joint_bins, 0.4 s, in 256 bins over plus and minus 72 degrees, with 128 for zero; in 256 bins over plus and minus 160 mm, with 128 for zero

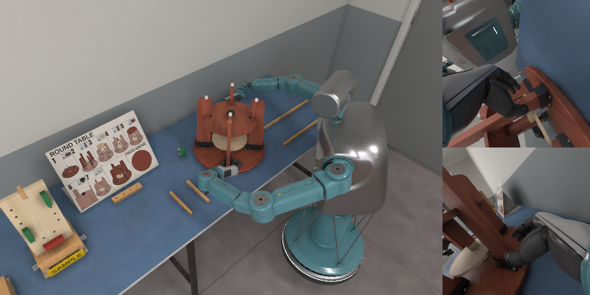R joints 88 53 -86 50 -12 64 157, 646 -298 89, -22 91 -34, 97 23 -1, 39, tips 15 20 124, 21 74 125, 4 74 125. L joints 93 34 -89 65 -22 81 3, 572 71 85, 22 -91 -34, 97 23 1, 40, tips 15 -19 124, 21 -74 126, 4 -74 125. Torso joints 134. Base. Camera 390 1117 1216, 15 -70 -70, -97 -22 2

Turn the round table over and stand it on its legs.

123 131 128 152 128 107 127 68 129 138 127 128 122 127 128 124 128 125 111 127 114 127 125 126 68 128 119 127 128 135 127 128 132 127 128 128 128 128
